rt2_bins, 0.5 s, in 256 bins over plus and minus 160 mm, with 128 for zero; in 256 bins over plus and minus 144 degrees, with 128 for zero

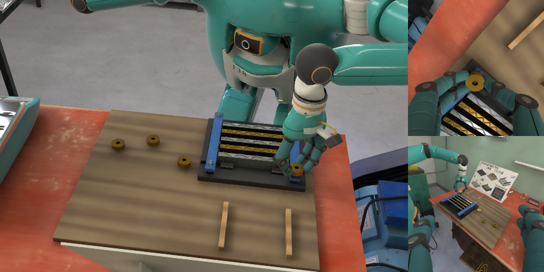R 247 -266 318, 63 71 -32, 78 -58 23, 126, tips 0 -75 146, 12 74 147, -12 74 147. L 491 190 65, -1 0 -100, 82 -57 -1, 21, tips 0 20 145, 12 -19 146, -12 -17 146. Base. Camera 1238 272 725, -73 -27 -63, -38 93 3

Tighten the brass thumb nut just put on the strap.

0 128 128 128 128 128 128 0 128 128 128 128 128 128 128 128 128 127 128 128 128 128 75 244 128 128 128 128 129 127 128 128 128 128 128 128
